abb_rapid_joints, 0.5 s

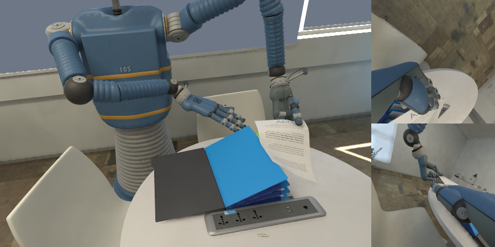R joints 72 -14 69 102 15 61 -85, 326 424 771, 4 30 -95, 64 72 25, 46, tips 92 165 119, 47 229 154, 8 245 163, -31 230 157. L joints 132 45 -45 108 104 -59 9, 532 737 868, 97 -23 -3, 1 -11 99, 0, tips 26 -62 199, 42 -81 200, 11 -83 201, -19 -68 90. Torso joints 240. Camera 1268 176 1388, -85 9 -51, 14 99 -7
T_ROB_R: MoveAbsJ [72.3,-14.5,69.2,101.6,15.4,61.5,-84.7], vmax, fine, tool0;
T_ROB_R: g_MoveTo 46.0;
T_ROB_R: Set_thumb [91.9,165.1,118.8];
T_ROB_R: Set_index [46.9,229.1,154.2];
T_ROB_R: Set_middle [7.8,245.1,162.7];
T_ROB_R: Set_ring [-30.5,230.0,156.8];
T_ROB_L: MoveAbsJ [131.7,44.8,-44.6,108.1,103.9,-58.8,8.6], vmax, fine, tool0;
T_ROB_L: g_MoveTo 0.0;
T_ROB_L: Set_thumb [26.1,-62.2,198.8];
T_ROB_L: Set_index [42.1,-80.5,200.2];
T_ROB_L: Set_middle [11.2,-82.6,200.7];
T_ROB_L: Set_ring [-18.5,-68.5,89.9];
Set_torso [239.9];

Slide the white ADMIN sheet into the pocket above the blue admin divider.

T_ROB_R: MoveAbsJ [72.1,-14.5,69.2,101.5,15.2,61.6,-84.5], vmax, fine, tool0;
T_ROB_R: Set_thumb [91.8,165.2,118.7];
T_ROB_R: Set_index [46.8,229.1,154.2];
T_ROB_R: Set_ring [-32.5,232.7,153.8];
T_ROB_L: MoveAbsJ [129.8,46.1,-44.4,103.6,100.1,-59.5,13.5], vmax, fine, tool0;
T_ROB_L: Set_thumb [27.6,-74.0,195.2];
T_ROB_L: Set_index [40.6,-75.9,197.7];
T_ROB_L: Set_middle [10.5,-75.9,197.2];
T_ROB_L: Set_ring [-18.5,-68.3,90.4];
Set_torso [241.1];
